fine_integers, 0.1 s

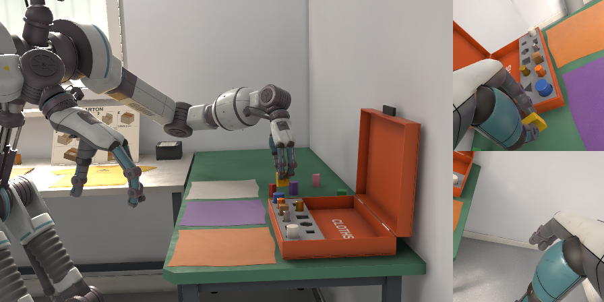R 538 -297 223, 0 0 -100, 100 1 0, 119, tips 21 -14 152, 30 130 154, 6 130 155. L 662 400 112, 0 0 -100, -61 79 0, 9, tips 22 -41 153, 30 -72 154, 5 -70 154. Camera 1138 -1027 461, -41 89 -18, 91 42 -4
53787,-29676,22328,-22110,-22290,36,11900,2129,-1359,15191,2992,12959,15360,576,13026,15452,66223,39973,11246,-10106,29694,14,929,2192,-4141,15278,2951,-7225,15422,535,-6997,15436

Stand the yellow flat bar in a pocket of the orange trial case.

53816,-29698,22279,-22108,-22288,37,11900,2124,-1353,15192,2996,12954,15362,572,13022,15453,67362,37311,12503,-11851,29067,-58,0,2260,-5059,15023,3006,-6707,15254,594,-6667,15315
